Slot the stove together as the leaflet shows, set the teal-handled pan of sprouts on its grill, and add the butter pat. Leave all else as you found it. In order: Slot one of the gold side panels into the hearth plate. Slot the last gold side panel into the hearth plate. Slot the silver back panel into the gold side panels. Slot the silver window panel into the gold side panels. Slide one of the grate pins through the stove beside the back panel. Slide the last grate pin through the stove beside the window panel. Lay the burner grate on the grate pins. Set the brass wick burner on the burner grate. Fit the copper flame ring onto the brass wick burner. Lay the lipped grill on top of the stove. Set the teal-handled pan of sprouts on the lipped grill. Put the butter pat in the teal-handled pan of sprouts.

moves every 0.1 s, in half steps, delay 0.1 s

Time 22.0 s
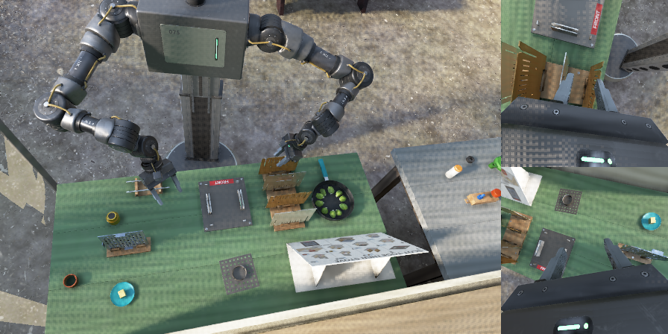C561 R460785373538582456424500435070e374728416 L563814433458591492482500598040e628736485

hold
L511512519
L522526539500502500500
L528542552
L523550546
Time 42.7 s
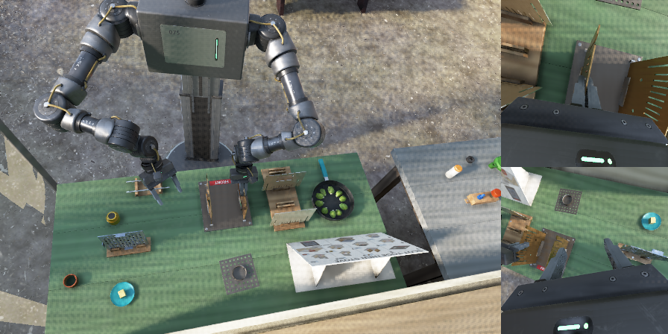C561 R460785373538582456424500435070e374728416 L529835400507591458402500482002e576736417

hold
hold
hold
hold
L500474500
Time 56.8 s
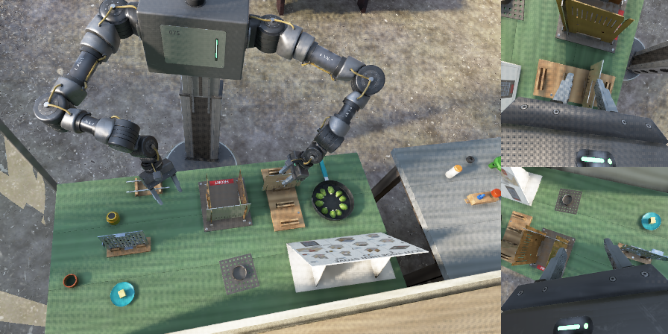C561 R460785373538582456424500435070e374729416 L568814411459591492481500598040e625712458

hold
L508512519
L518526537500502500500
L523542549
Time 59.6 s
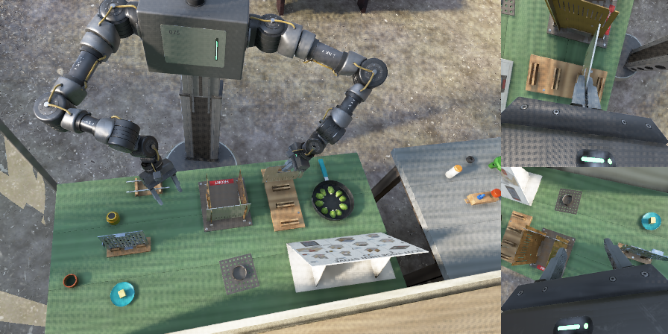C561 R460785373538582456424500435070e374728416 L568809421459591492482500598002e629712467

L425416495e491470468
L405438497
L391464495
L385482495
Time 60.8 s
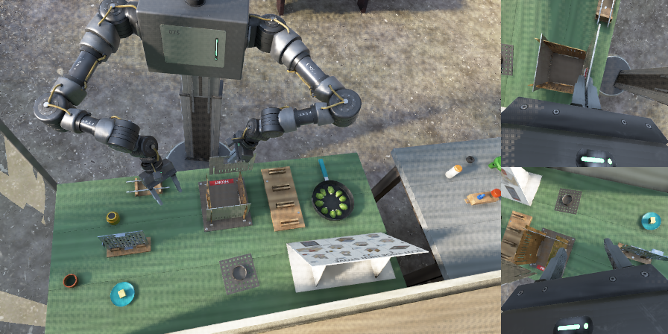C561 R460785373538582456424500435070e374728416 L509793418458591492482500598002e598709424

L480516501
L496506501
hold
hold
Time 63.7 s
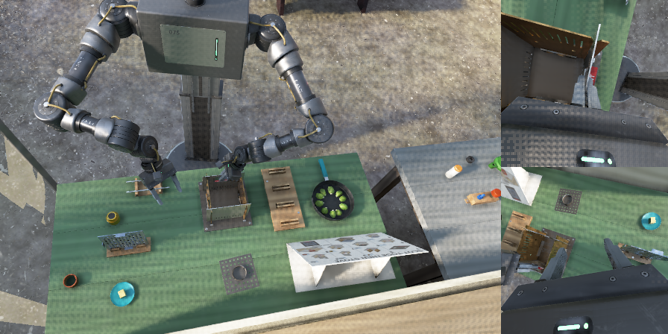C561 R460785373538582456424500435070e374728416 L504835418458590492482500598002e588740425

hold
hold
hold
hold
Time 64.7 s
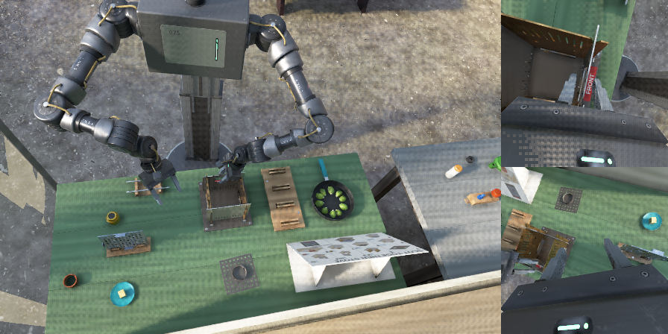C561 R459787374538582458426500433070e373729416 L504832418459591493482500598030e588739424

R444560539500466503500 L519434494498490501500e530452501
R439566546500462503500 L544444484497478503500e551456520
R439568546503460503500 L567458474498468504500
R441566545503460503500 L585470470497462505500
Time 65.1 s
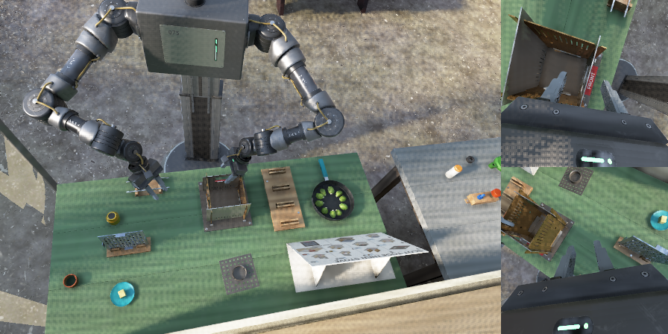C561 R448799382545583468444499417035e361735425 L510820416459590487472501596070e594730425

R444566545500462503500 L589472469495462507500
R442568546500462503500 L589472469494460505500
R437568546501462504500 L588470470495460504500
R435568544503462503500 L583470469495460504500
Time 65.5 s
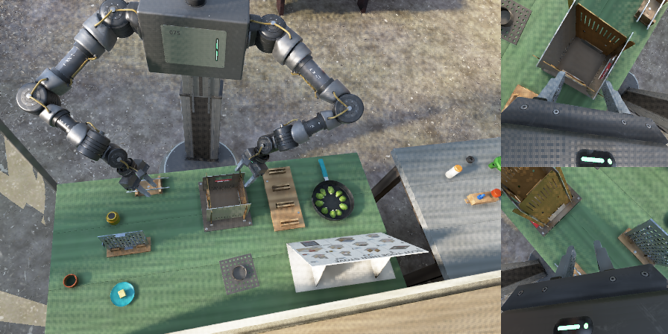C561 R437812390550584481467499406035e351739434 L527815409460588473448502585070e609726437

R435568544503462503500 L585472470497462505500e550472562
R438568545503462503500 L589474469495460507500e546472563
R439566546500462503500 L591472468494460505500
R439566546500462503500 L591472468494460505500
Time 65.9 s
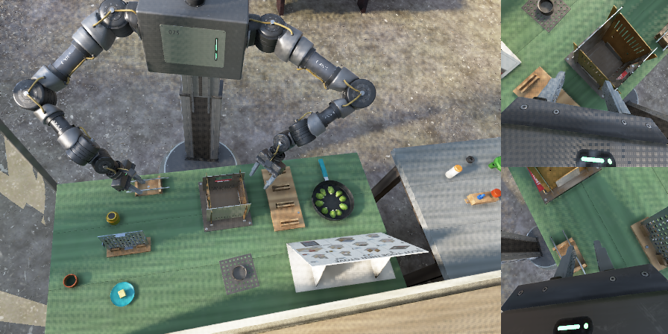C561 R424825399552586496493499400035e346741440 L544809403466586461427502568070e620720450

R441562542500464503500 L588470470495460504500
R450552534503470503500 L586472472497460505500
R464538525501478502500 L582472473495464504500
R482520513501488502500 L570478477495470504500
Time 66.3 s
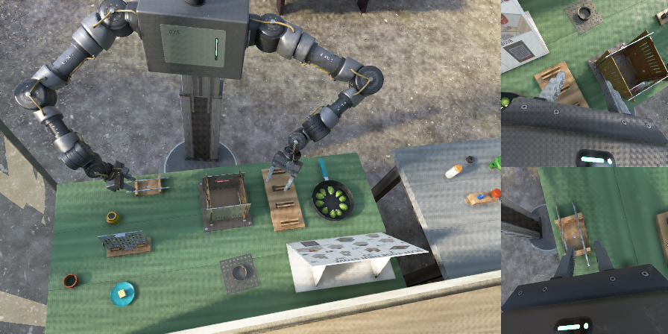C561 R414837407550586508515500401035e345743442 L561803398475583451411501546070e626716461

L554484483497478503500
L529492491498486501500
hold
hold
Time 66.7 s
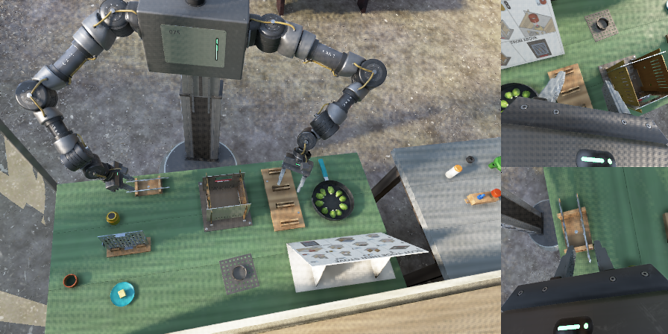C561 R412838408549586510518500402035e346743442 L571801395481582446406500534070e629714467

hold
hold
R486514499
R473530496
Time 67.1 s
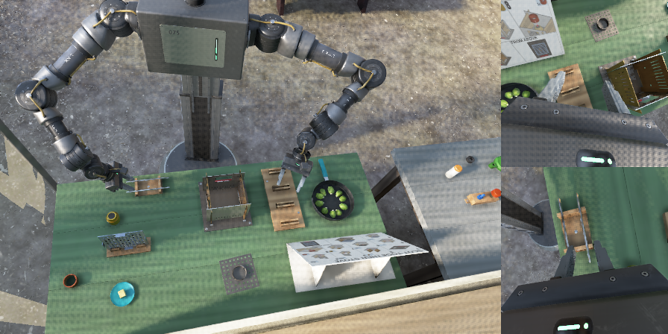C561 R412839408549586510518500402035e346743442 L570801395481582446406500533070e629714467

R462546495
R464554494
R471556496498502501500
R485554497
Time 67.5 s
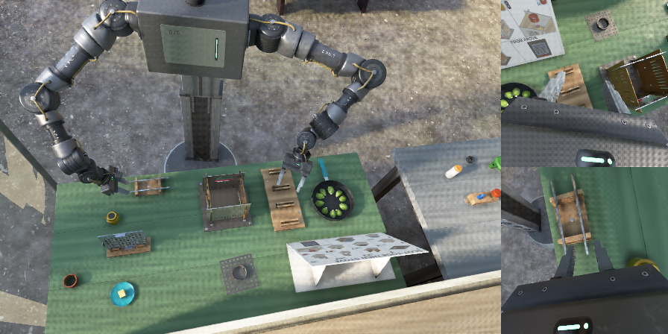C561 R405848407549586510518501402035e347746442 L570801395481582446406500533070e629714467

R494548500
R498540501
R501526502
hold
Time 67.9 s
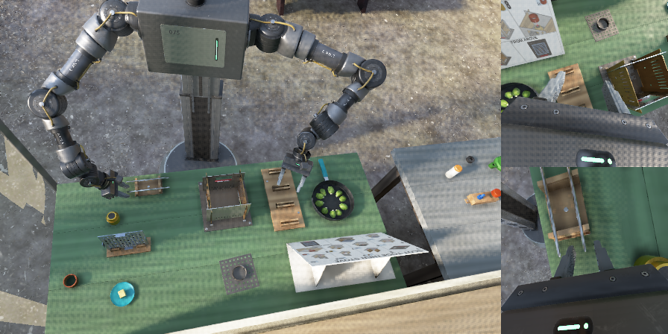C561 R404857407549587509518500402035e351751442 L571801395481582446406500533070e629714467

hold
R500498500500500500465
R500498500
hold
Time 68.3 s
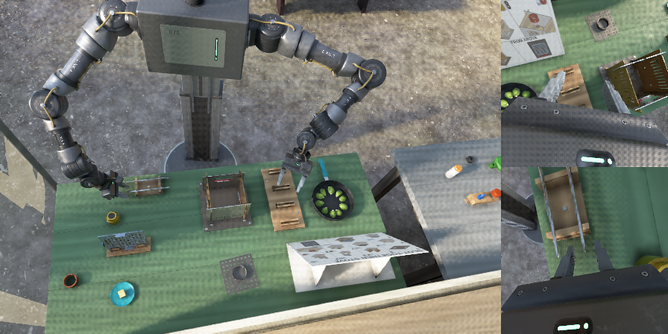C561 R404857407549587509518500402035e352752442 L570801395481582446406500533070e629714467

hold
hold
hold
hold
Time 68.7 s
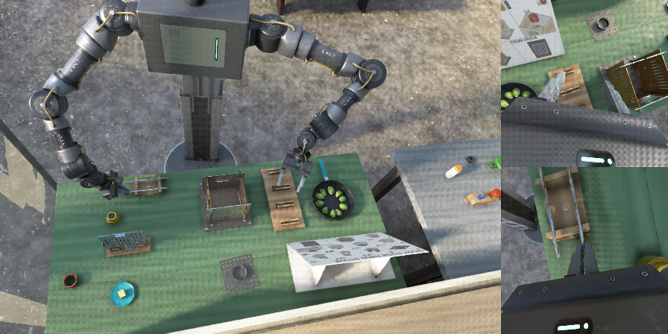C561 R404857407549587509518500402005e352752442 L571801395481582446406500533070e629714467

hold
R506478495
R518458487
R545456467
R572472452
R593482437
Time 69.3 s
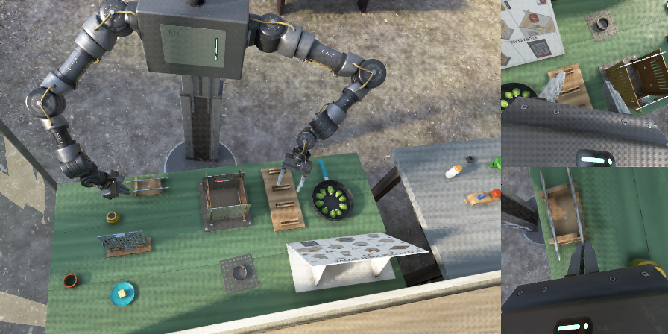C561 R407852404549587509517500402005e352749440 L570801395481582446406500533070e629714467

R599486431
R601488430 L502500499
R599490431
R595490433
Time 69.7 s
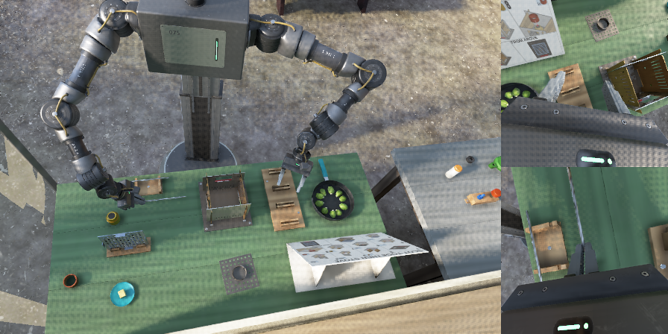C561 R426849391549587509518500402005e367750429 L571801395481582446406500533070e629714467

R590490439
R579492460
R563494478
R536498493
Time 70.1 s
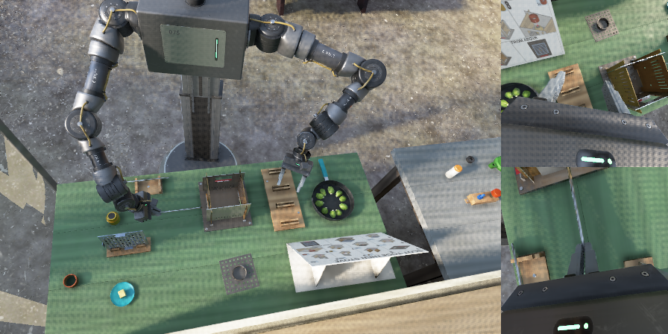C561 R444847380549587509518500402005e388750420 L571801395481582446406500533070e629714467

hold
R498500501
hold
hold
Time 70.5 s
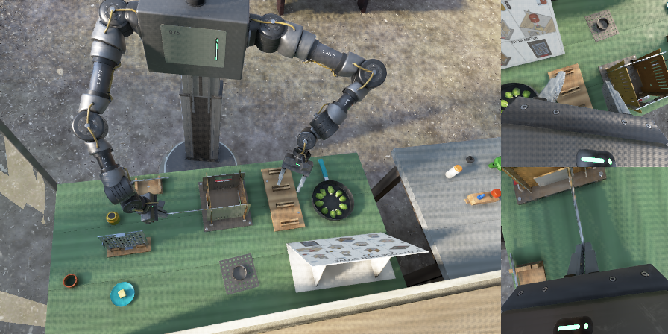C561 R449847379549587509518500402005e392750419 L571801395481582446406500534070e629714467

hold
hold
hold
hold
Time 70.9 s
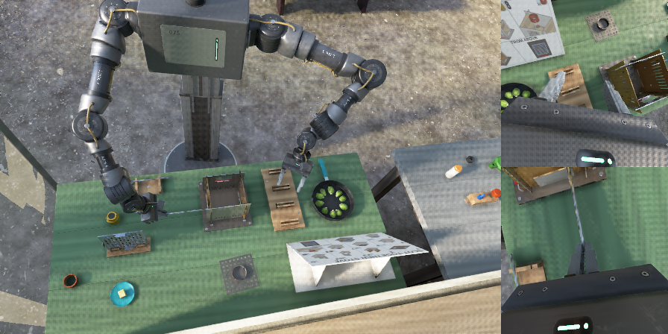C561 R449847379549587509518500402005e392750419 L571801395481582446406500533070e629714467

hold
R503500500500498500500
R507500502499496498500
R510498502
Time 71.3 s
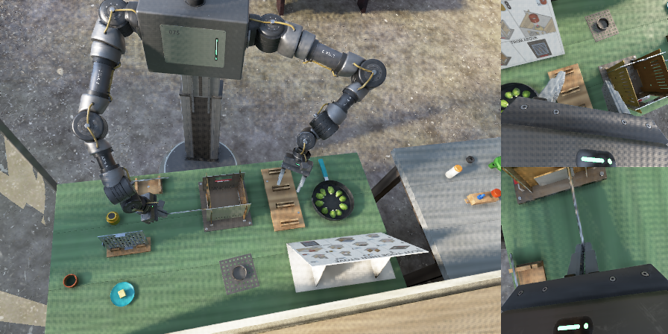C561 R449847379549587509519500402005e392750419 L571801395481582446406500533070e629714467

R511498504
R513500502
R513500502
R515500503
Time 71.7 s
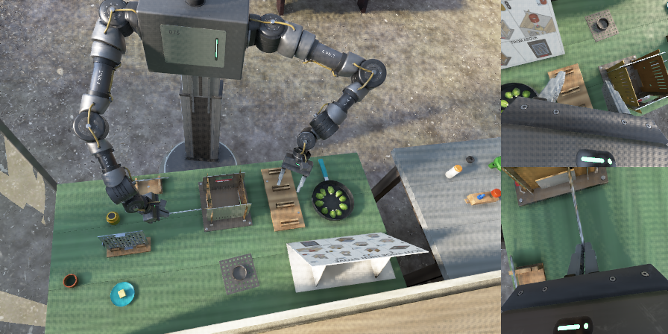C561 R451847379549587509519499402005e393750419 L570801395481582446406500534070e629714467

R500500500
hold
hold
hold
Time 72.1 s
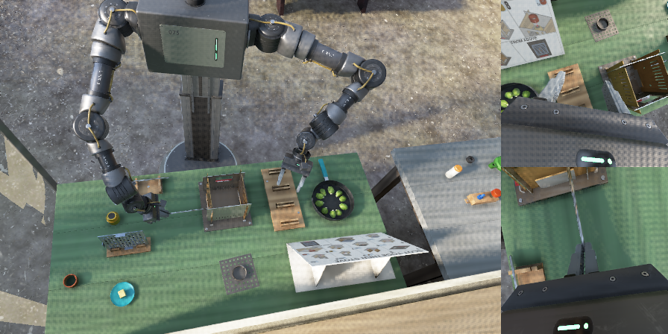C561 R451847379549587509519499402005e393750419 L571801395481582446406500533070e629714467

hold
hold
R493500501
R492498499
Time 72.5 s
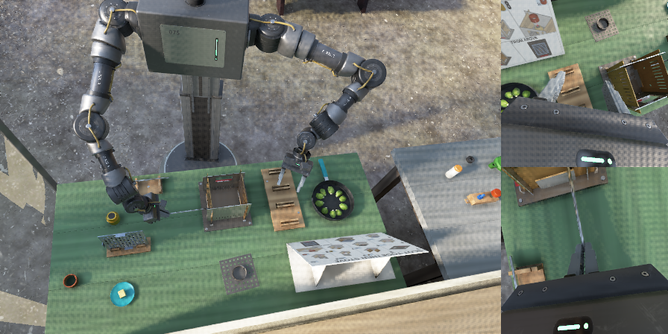C561 R451847379549587509519499402005e393750419 L570801395481582446406500533070e629714467

R493498498
hold
hold
hold
hold
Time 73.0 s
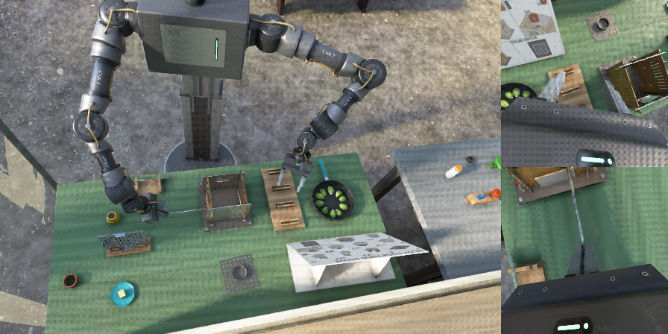C561 R449847379549587509519499402005e392750419 L571801395481582446406500533070e629714467

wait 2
R501500502
R505500503503500500500
R508500504
R513498502
R511498501
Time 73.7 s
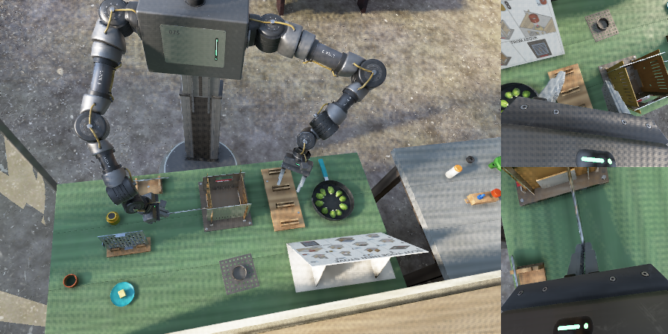C561 R450847379549587510519501402005e394750419 L571801395481582446406500533070e629714467

R515498503
R500500500
hold
hold
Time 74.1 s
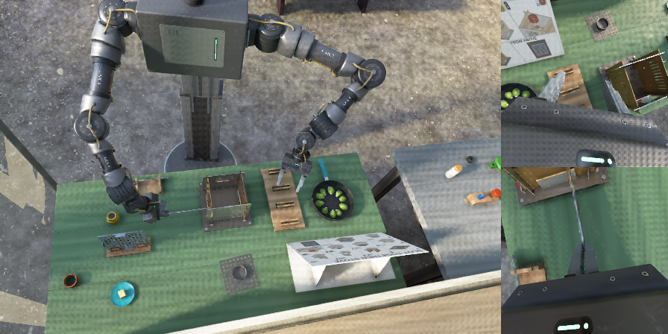C561 R450847379549587510519501402005e394750419 L570800395481582446406500534070e629714467

hold
hold
hold
R496500498
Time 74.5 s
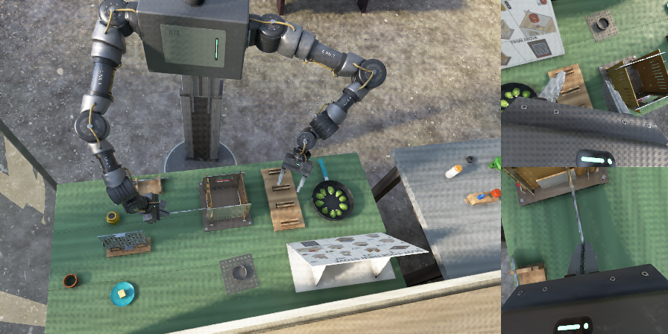C561 R450847379549587510519501402005e394750419 L571801395481582446406500533070e629714467

R492498499
R492498499
hold
hold
